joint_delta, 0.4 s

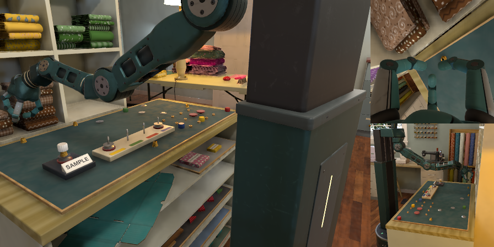R joints -17 52 50 29 -38 150, 751 263 883, 39 28 -88, -71 -51 -48, 27, tips 0 -22 136, 19 11 136, -19 11 137. Torso joints 576. Base. Camera -282 418 1145, 69 -65 -32, -68 -73 -1

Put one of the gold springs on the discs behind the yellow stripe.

R499507455529545468501t500499500i500500501m500500500
